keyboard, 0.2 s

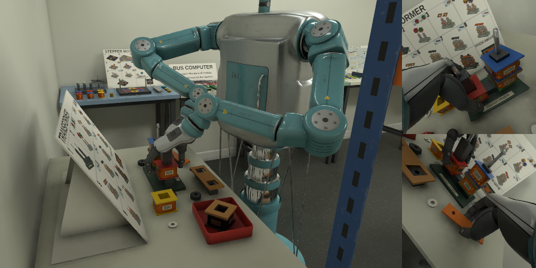R -80 430 977, -3 100 -2, -80 -3 -60, 25, tips 15 26 124, 22 66 125, 4 66 126. L -95 388 797, -10 96 26, 92 0 38, 70, tips 15 -4 125, 21 -89 126, 4 -89 125. Base. Camera 451, 1 34 94, 100 -2 0

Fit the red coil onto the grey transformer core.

R> x15 L> r20
